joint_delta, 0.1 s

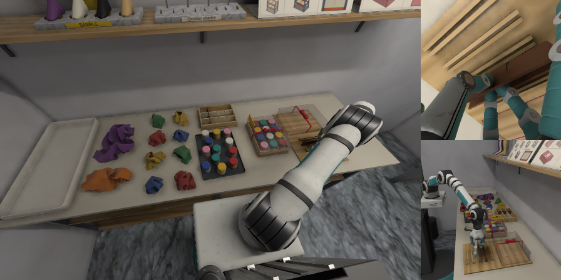R joints 57 62 60 -2 55 -57, 440 -594 79, 0 -5 -100, 100 2 0, 3, tips 0 -8 146, 105 -34 136, 7 8 147, -6 8 148, -105 -34 135. Torso joints 737. Base. Camera 15 171 854, 58 -9 -81, -16 -99 0

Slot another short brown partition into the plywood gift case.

R500453506501541498497t500504498i495502503m496496497r504495496l506502504 B500500500
